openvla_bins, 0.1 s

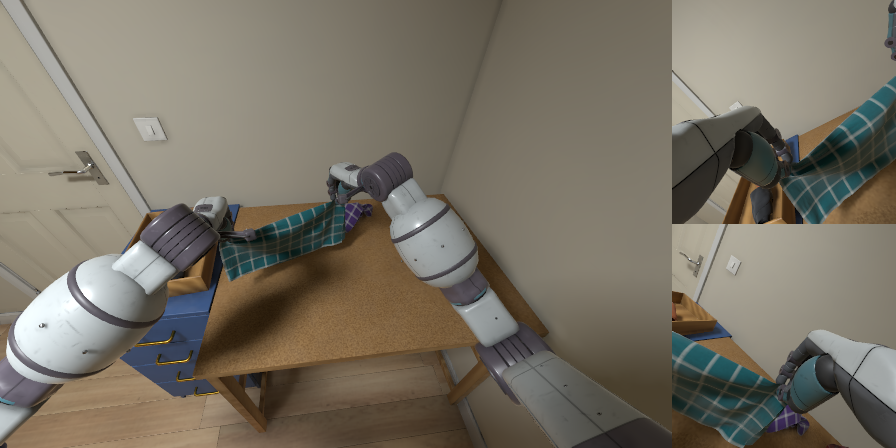R 6 -78 766, -16 50 85, -42 -82 40, 0, tips 22 53 151, 31 71 154, 6 70 153. L -283 26 651, -12 49 87, 28 85 -44, 0, tips 22 -52 151, 31 -67 154, 6 -66 153. Base. Head -6 41. Camera 1507, 0 -75 -66

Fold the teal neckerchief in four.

121 125 135 128 125 126 0 128 128 128 128 128 128 128 128 128 125 129 130 128 126 126 0 128 128 128 128 128 128 128 128 128 128 128 128 128 128
